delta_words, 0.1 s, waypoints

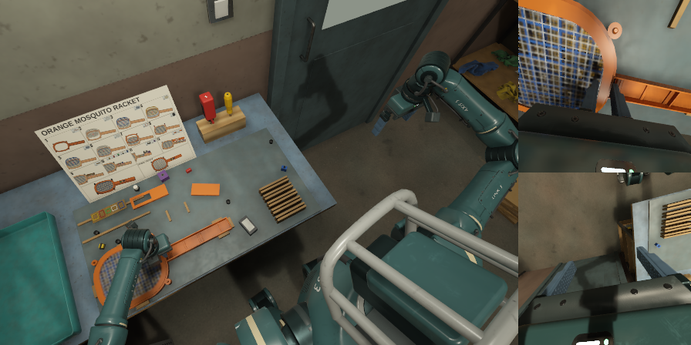R 418 664 511, 0 100 0, -87 0 -48, 110. L -293 951 173, 0 100 -1, 88 0 48, 22. Base. Camera 989, 3 89 46, 100 -3 0

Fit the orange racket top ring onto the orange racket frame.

R left 1 near 1 L left 2 up 12 away 1 tipaway 1 cw 1 B500500500
